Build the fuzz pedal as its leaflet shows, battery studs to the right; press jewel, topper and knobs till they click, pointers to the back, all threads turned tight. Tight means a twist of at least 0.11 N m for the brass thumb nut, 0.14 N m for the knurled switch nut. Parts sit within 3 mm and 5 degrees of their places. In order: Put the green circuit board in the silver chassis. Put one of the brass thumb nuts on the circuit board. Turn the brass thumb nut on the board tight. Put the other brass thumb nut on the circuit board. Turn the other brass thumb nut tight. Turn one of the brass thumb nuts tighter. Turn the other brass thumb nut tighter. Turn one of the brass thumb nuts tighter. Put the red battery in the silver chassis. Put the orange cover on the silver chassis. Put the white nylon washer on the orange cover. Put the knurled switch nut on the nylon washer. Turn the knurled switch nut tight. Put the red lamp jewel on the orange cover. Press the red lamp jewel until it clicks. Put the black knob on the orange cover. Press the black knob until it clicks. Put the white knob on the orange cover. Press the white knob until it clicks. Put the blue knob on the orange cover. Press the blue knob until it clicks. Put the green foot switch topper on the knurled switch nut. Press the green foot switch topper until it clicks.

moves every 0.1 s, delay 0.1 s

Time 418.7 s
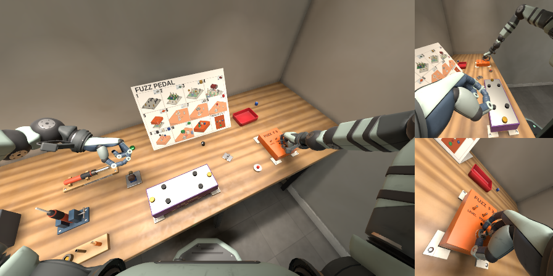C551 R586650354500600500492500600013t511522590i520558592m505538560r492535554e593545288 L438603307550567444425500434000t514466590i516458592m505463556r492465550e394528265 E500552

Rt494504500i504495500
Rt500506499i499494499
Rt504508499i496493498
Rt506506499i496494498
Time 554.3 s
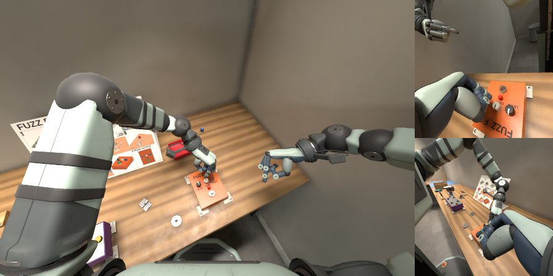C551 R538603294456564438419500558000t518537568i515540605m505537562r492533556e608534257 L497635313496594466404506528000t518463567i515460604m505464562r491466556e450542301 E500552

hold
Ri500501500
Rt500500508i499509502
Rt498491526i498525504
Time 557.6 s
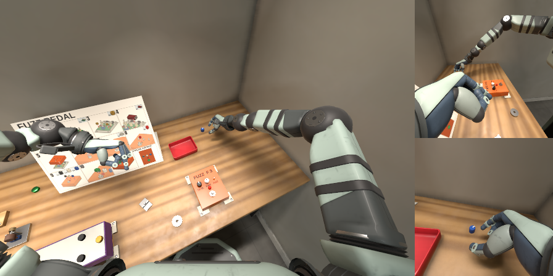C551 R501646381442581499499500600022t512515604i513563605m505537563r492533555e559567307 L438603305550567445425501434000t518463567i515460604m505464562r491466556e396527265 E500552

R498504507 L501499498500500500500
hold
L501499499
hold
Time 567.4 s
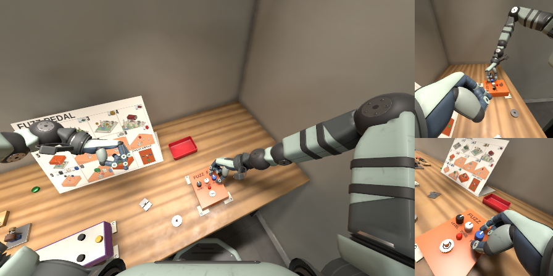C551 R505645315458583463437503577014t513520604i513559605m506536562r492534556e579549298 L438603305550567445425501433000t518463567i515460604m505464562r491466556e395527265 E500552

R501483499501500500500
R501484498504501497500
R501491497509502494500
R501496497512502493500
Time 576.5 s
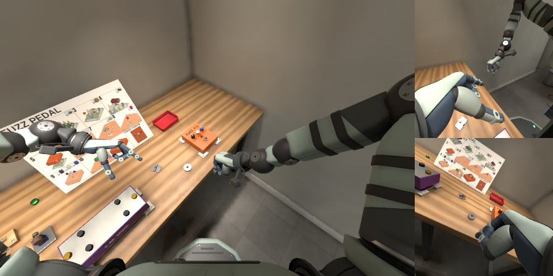C551 R506634315469594485440493580000t518537567i515537604m505536562r492534556e576535292 L438603306550567445425501433056t513506604i513412604m505464562r491466556e395527266 E500552

hold
R502498499 L499500499i500503501
R508492498499499501500 L491502497502498502500t500497501i500508502
R517485496497498503500 L481506496503496503500t500493501i500511501
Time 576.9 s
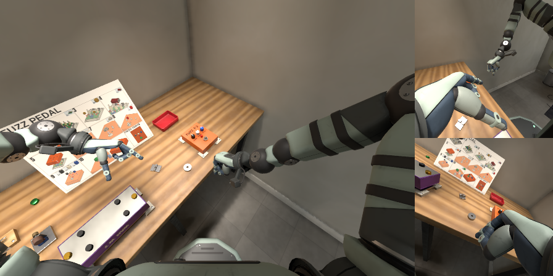C551 R506634315469594484440493579000t518537567i515537604m505536562r492534556e578534290 L437604305550567445426501433059t512510603i513413604m505464562r491466556e395527265 E500552

R527476494495498505500 L471510494505493505500t500490501i500512501
R535470493493497506500 L461513493506491507500t500489500i500511500
R540468492492496507500 L456515492507490508500t500490500i500510500
R542469493491495508500 L453516493507490508500t500490500i500505500
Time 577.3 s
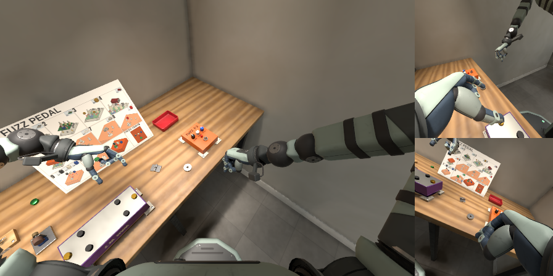C551 R518623313463590476437495577000t518537567i515537604m505536562r492534556e594530276 L422609304550575457434500425039t513498605i513428606m505464562r491466556e393526260 E500552

R543471493491495508500 L453516493506490508500t500491500i500504500e495505498
R544472493491495507500 L453517493506490509500t500497500i500503500e495506501
R545473493490495507500 L452517493506490510500t500498500e493508501
R545476492490495507500 L453516493505490509500t500500499i500502500e492511501
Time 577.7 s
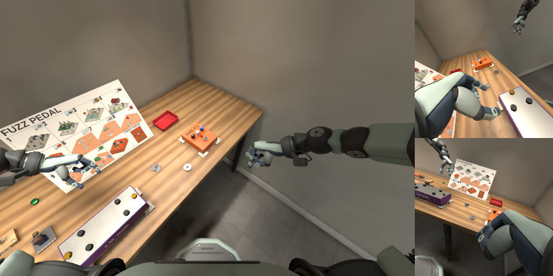C551 R537610310455580461432497573000t518537567i515537604m505536562r492534556e606531259 L400616302545585472446501416028t513490605i513433606m505464562r491466556e390529259 E500552

R543483492490495507500 L453517493504489509500t500495499i500506499m500500499r500500499
R538491493491496506500 L454517493504489510500t500498500i500500499m500499500r501500500
R530496495494497505500 L454516494504490510500i500499500
R521498496496497503500 L454516494504490510500m500500501
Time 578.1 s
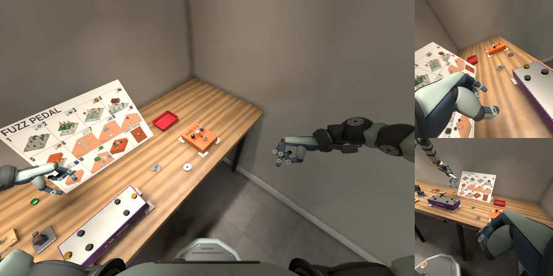C551 R555603306449569448428499569000t518537567i515537604m505536562r492534556e611535253 L376625300534593486462500407025t513487604i513435605m505463562r492466555e385535257 E500552

R510499498497498501500 L454517493504490511500e489517499
L453518493503489511500r499500500e489519499
R500500499 L454519494502489510500
L454520494502490510500
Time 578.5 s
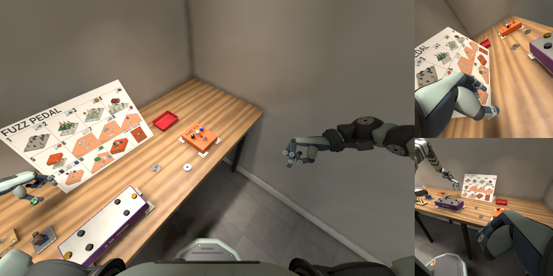C551 R558603306450567445426500568000t518537567i515537604m505536562r492534556e612536253 L358632298523597494475500403025t513487605i513435605m505464563r492466555e380543255 E500552

L455520493502490511500
L457520494501490511500
L461519495501491510500
L467516495501492508500
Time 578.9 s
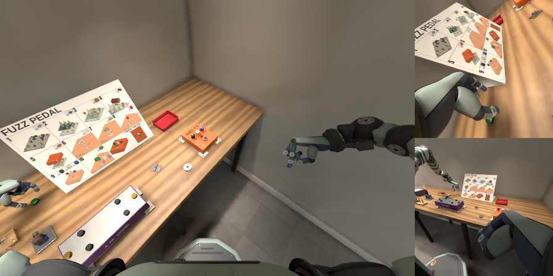C551 R558603306450567445426500568000t518537567i515537604m505536562r492534556e612536254 L335642297507600499491500400025t513487605i513435605m505464563r491466555e375554252 E500552

L475512496500494506500
L483508497500496504500
L492503498
L499500499
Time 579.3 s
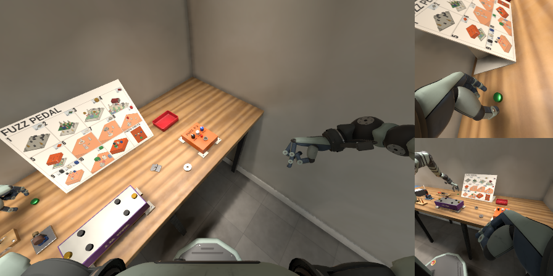C551 R558603306450567445426500568000t518537567i515537604m505536562r492534556e612536254 L327646296501600500498500400025t513487605i513435605m505464563r491466555e373559250 E500552

L501499500500500501500
hold
hold
L503505503t500498500i500502500
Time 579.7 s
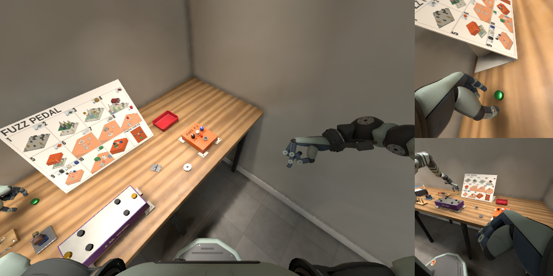C551 R558603306450567445426500568000t518537567i515537604m505536562r492534556e612536253 L327646296500600500498500400025t513487605i513435605m505464563r491466555e373559250 E500552

L505512507t500496500i500504500m500500499
L504517507t500492499i500508499m500500498r500500498
L503517505t500499500i500501500m501500500r501500500
L502515501i500498500m500500501r500500501
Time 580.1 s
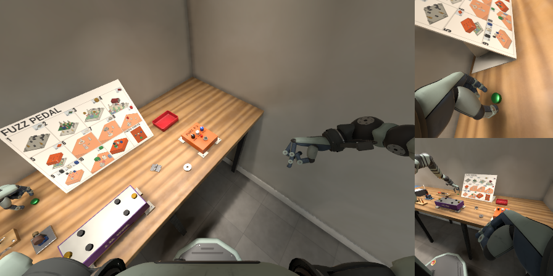C551 R558603306450567445426500568000t518537567i515537604m505536562r492534556e612536253 L328652299500600500498500400017t513482604i513440605m505464561r491466554e373564250 E500552

L501512499r500500501
L501506499
hold
L501499499
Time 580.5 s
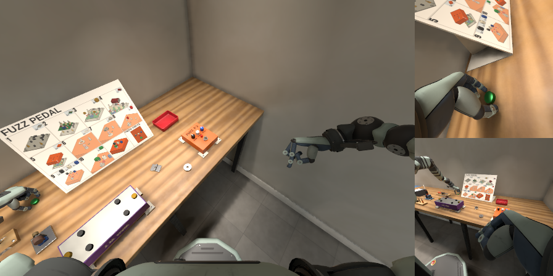C551 R558603306450567445426500568000t518537567i515537604m505536562r492534556e612536254 L328656299500600500498500400021t513485605i513437605m505464562r491466555e372566250 E500552

hold
Lt500497500i500501500
Lt500494500i500505500
hold
Lt500495500i500504500
Lt500496500i500505500
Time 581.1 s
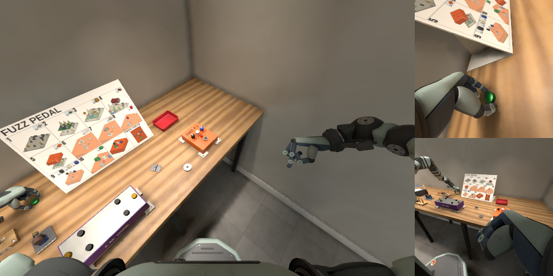C551 R558603306450567445426500568000t518537567i515537604m505536562r492534556e612536254 L328656299500600500498500400014t513479605i513441605m505464562r491466555e372566250 E500552

Lt500496500
Lt500496500i500505500
Lt500498499i500502499
Lt500494498i500507498m500500498r500500499
Lt501490497i501510497m500500497r500500497
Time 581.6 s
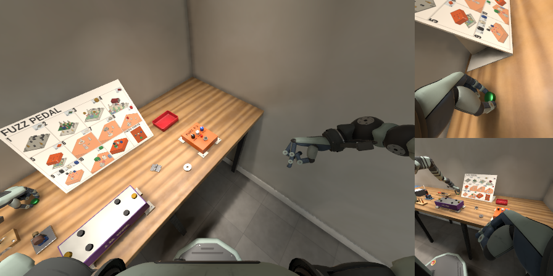C551 R558603306450567445426500568000t518537567i515537604m505536562r492534556e612536254 L328656299500600500498500400010t513476604i513444605m505464562r491466555e372566250 E500552

hold
Lt501490497i502510497m500500497r500500498
Lr500500498
Lm500500497r500500498
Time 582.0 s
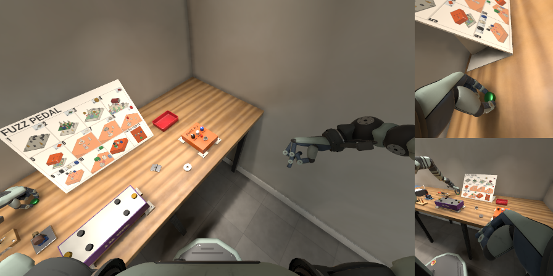C551 R558603306450567445426500568000t518537567i515537604m505536562r492534556e612536254 L328656299500600500498500400009t513476604i513445605m505464558r491466552e372566250 E500552

Lr500500498
hold
L500497499m500500498r500499498
L500494499
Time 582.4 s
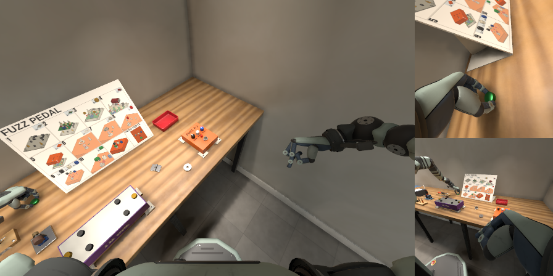C551 R558603306450567445426500568000t518537567i515537604m505536562r492534556e612536254 L328656299500600500498500400009t513476604i513445605m505464555r491465549e372566250 E500552

L501490500m500500498r500499498
L502487500
L502479499500501500500
L503473498500503498500m500499499r500499499
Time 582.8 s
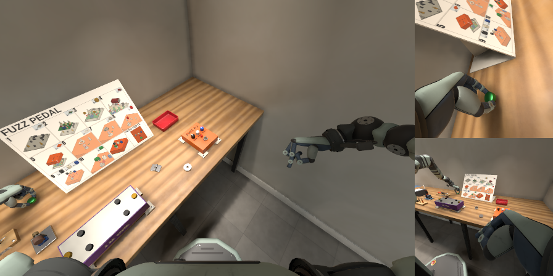C551 R558603306450567445426500568000t518537567i515537604m505536562r492534556e612536253 L328650299500600500497500400009t513476604i513445605m505464554r491465548e373562251 E500552

L506472497500508495500
L509474495500513493500
L510477494499516491500
L511479494499517491500
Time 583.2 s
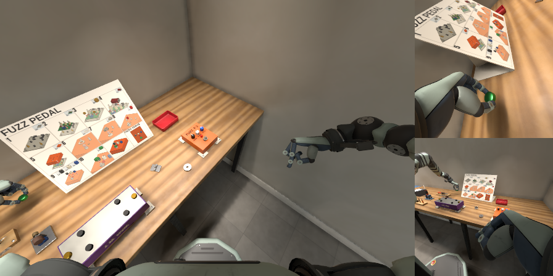C551 R558603306450567445426500568000t518537567i515537604m505536562r492534556e612536254 L332638297511599497477500403009t513476604i513445605m505463553r491464547e372561248 E500552

L511479494498517491500
L511478494497517491500
L511478494496516491500
L510482495497513493500
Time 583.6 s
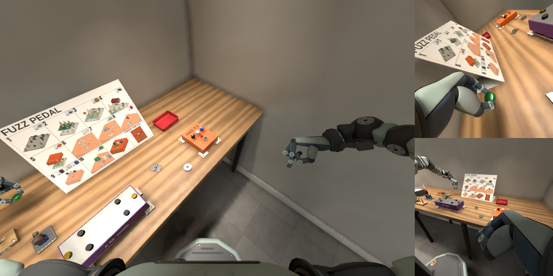C551 R558603306450567445426500568000t518537567i515537604m505536562r492534556e612536254 L337630295521597490456500410009t513476604i513445605m505463553r491464547e371568245 E500552

L507490496499507496500
hold
hold
L501499499
L503499502500501501500
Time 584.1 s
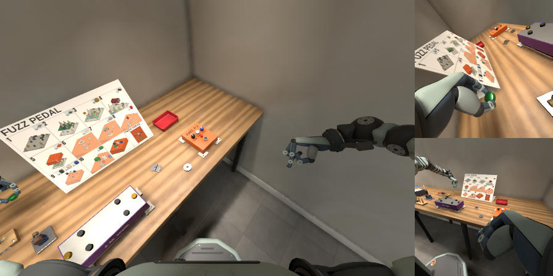C551 R558603306450567445426500568000t518537567i515537604m505536562r492534556e612536254 L338628294524596487451501413009t513476604i513445605m505463553r491464547e371569245 E500552

L515501517500503502500
L528503532501505503500
L535504539502507504500
L536504541502507504500
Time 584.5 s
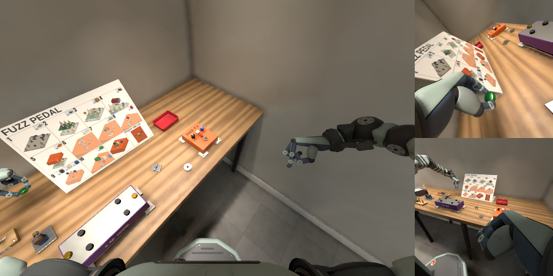C551 R558603306450567445426500568000t518537567i515537604m505536562r492534556e612536254 L348630306519597487445499417009t513476604i513445605m505463553r491464547e374561253 E500552

L535505541502507503500
L534505540502507503500
L533504539502507504500
L534504539503507504500
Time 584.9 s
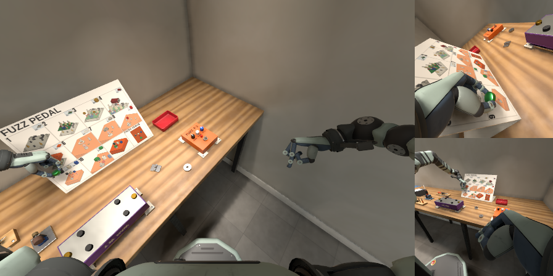C551 R558603306450567445426500568000t518537567i515537604m505536562r492534556e612536253 L361632322513598487437498423009t513476604i513445605m505463553r491464547e380556266 E500552

L534504540503506503500
L534505540503506503500
L534505540503507503500
L534505540503507503500
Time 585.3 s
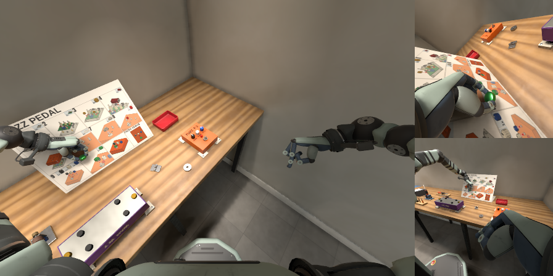C551 R558603305450567445426500568000t518537567i515537604m505536562r492534556e612536253 L376635340507599490429498429009t513476604i513445605m505463553r491464547e387557279 E500552

L532505540503507503500
L533505541503507504500
L532505540503506504500
L533506540503507503500
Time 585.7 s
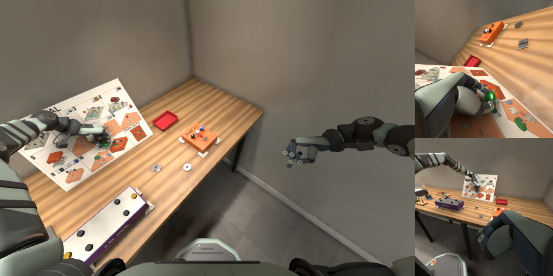C551 R558603305450567445426500568000t518537567i515537604m505536562r492534556e612536253 L391637358501600493422497438009t514476604i513445605m505463553r491464547e395564290 E500552

L531507539503507503500
L529507538503507503500
L523505529502505502500
L515504520502503502500
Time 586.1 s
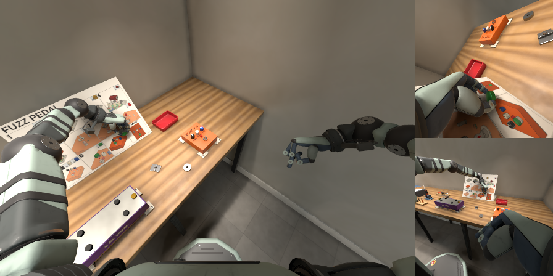C551 R558603305450567445426500568000t518537567i515537604m505536562r492534556e611536253 L406641376497600496416496447009t514476604i513445605m505463553r491464547e408581299 E500552

L510502511502502501500e531520512
L507501502e519510508
Le507503503
hold
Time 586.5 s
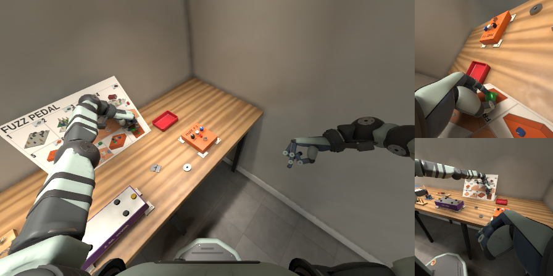C551 R558603305450567445426500568000t518537567i515537604m505536562r492534556e611536253 L409642379496600498415496448009t513476604i513445605m505463553r491464547e416587302 E500552

hold
hold
hold
hold
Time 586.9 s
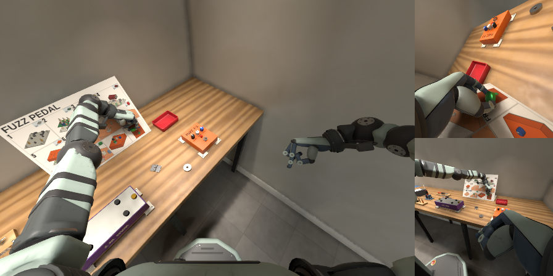C551 R558603305450567445426500568000t518537567i515537604m505536562r492534556e611536253 L409642380496600498415496448009t513476604i513445605m505463553r491464547e416587302 E500552

L503497497e484476498
L507496492501500499500e471455491
Re501502501 L509495487e475460490
L510497487500500498500e487477493
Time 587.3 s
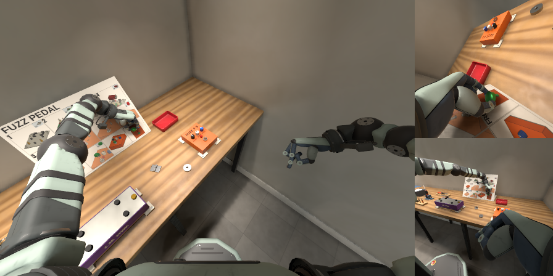C551 R558604305450567445426500568000t518537567i515537604m505536562r492534556e612537253 L410642378496600499415496448009t513476604i513445605m505463553r491464547e407574299 E500552

L516495485500500498500e488475491
L526489480501501498500
L534488475501502498500
L542487477501505498500
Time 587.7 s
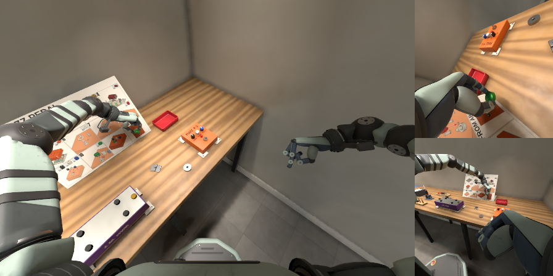C551 R558603305450567445426500568000t518537567i515537604m505536562r492534556e612536252 L419638371498600500414499448009t513476604i513445605m505463553r491464547e402558293 E500552

L547487484500507498500
L551488493500509499500
L552489498500511500500
L552489500499512500500
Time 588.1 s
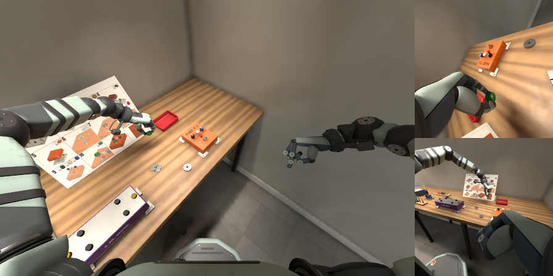C551 R558603305450567445426500568000t518537567i515537604m505536562r492534556e612536253 L439633366500600501409500458009t513476604i513445605m505463553r491464547e407551295 E500552

L550490500499511499500
L550493499500511499500
L550498499501511500500
L550503499500511500500
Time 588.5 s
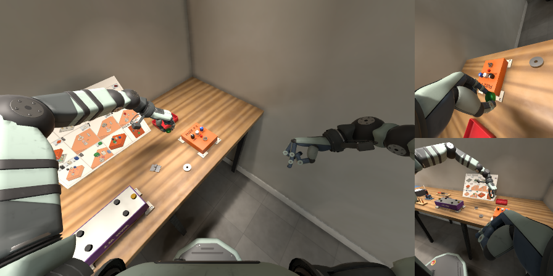C551 R558603305450567445426500568000t518537567i515537604m505536562r492534556e612536252 L462630366500600500403500475009t513476604i513445605m505463553r491464547e419550301 E500552

L550507500500511500500
L549509500500510499500
L547509500500510499500
L541508499501509500500
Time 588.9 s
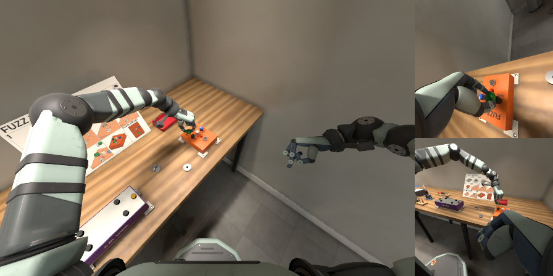C551 R558603305450567445426500568000t518537567i515537604m505536562r492534556e611536252 L484633366501600499400500491009t513476604i513445605m505463553r491464547e434557306 E500552

L532507499501507500500
L520509499500505500500
L508509499
L501505499
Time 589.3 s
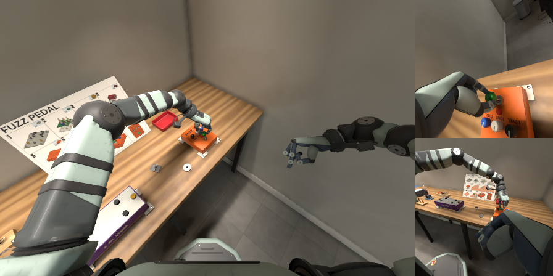C551 R558603305450567445426500568000t518537567i515537604m505536562r492534556e611536252 L496637366500600499400500500009t513476604i513445605m505463553r491464547e442562308 E500552

L498501499
hold
hold
hold
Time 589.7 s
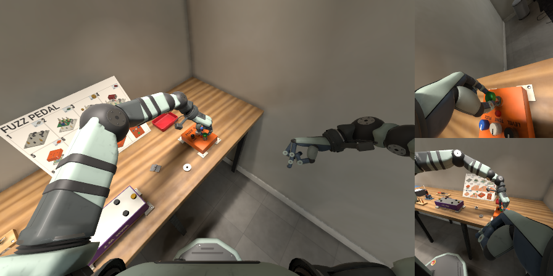C551 R558603305450567445426500568000t518537567i515537604m505536562r492534556e611536252 L497638366500600500400500500009t513476604i513445605m505463553r491464547e442563308 E500552

hold
L497499499
hold
L498499498
hold
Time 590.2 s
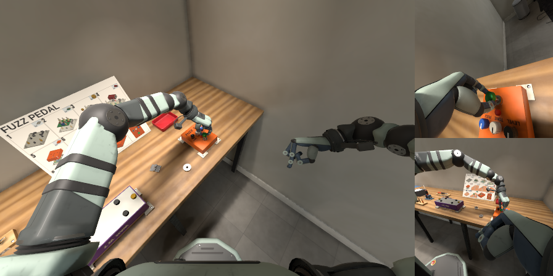C551 R558603305450567445426500568000t518537567i515537604m505536562r492534556e611536252 L496638366500600500400500500009t513476604i513445605m505463553r491464547e442563308 E500552

hold
L499500498503500500500
L499501498506501499500
L499501498508501499500
L500501498509500500500e494494499
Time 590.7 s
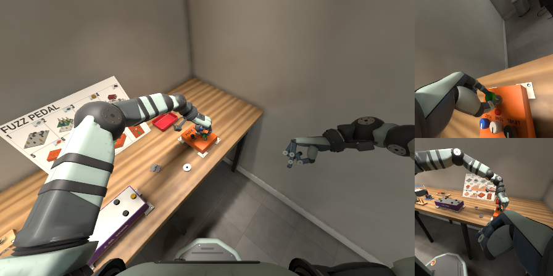C551 R558603305450567445426500568000t518537567i515537604m505536562r492534556e611536252 L496639366501600507400501501009t513476604i513445605m505463553r491464547e440560307 E500552

L500501498508500500500
L500500499505501500500
L500500499503500500500
hold
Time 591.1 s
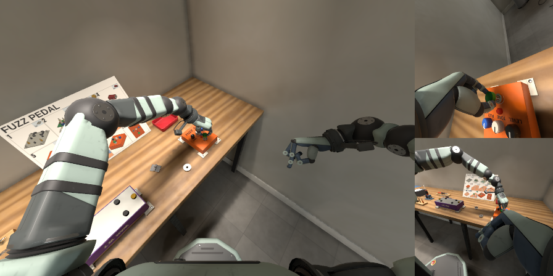C551 R558603305450567445426500568000t518537567i515537604m505536562r492534556e611536252 L497639366501599516400501501009t513476604i513445605m505463553r491464547e438558307 E500552

hold
hold
L498501499
L498503499499500500500
L498505498
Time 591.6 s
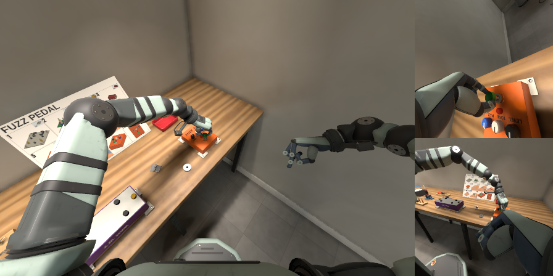C551 R558603305450567445426500568000t518537567i515537604m505536562r492534556e611536252 L496640366501599515400500501009t513476604i513445605m505463553r491464547e438558307 E500552

L499505498
L499504499
L499503499
L499503499
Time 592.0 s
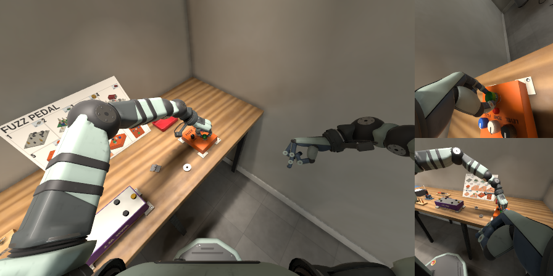C551 R558603305450567445426500568000t518537567i515537604m505536562r492534556e611536253 L496642366501599515400501501009t513476604i513445605m505463553r491464547e439560308 E500552

L499503499
L499499499
hold
hold
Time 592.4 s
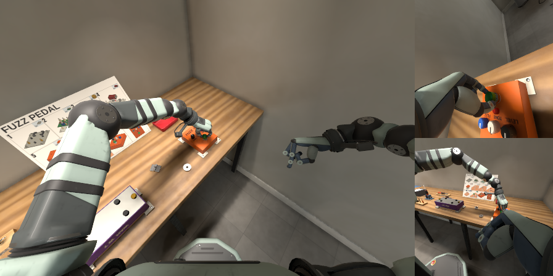C551 R558603305450567445426500568000t518537567i515537604m505536562r492534556e611536253 L496642366501599515400500501009t513476604i514445605m505463553r491464547e439560307 E500552

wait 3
Lt501492498i501507498
Lt500497500i500502500
Lt500501500i500499500
hold
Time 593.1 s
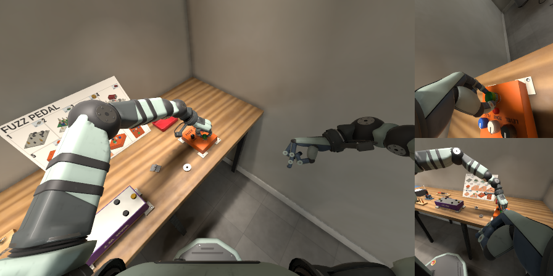C551 R558603305450567445426500568000t518537567i515537604m505536562r492534556e611536253 L496642366501599515400500501010t513477604i513444605m505463553r491464547e439560308 E500552

Lt500501500i500499500
Lt500501500
Lt500503500i500497500
hold
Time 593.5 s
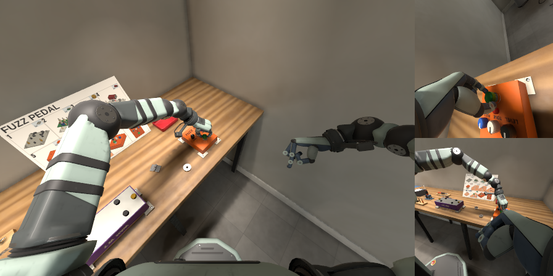C551 R558603305450567445426500568000t518537567i515537604m505536562r492534556e611536252 L496642366501599515400500501013t513478604i513443605m505463553r491464547e439560307 E500552

Lt500503500m500500501r500501501
Lm500501505r500501504
Lt500502500i499499500m500500505r500501504
Li499499500m500500505r500501505
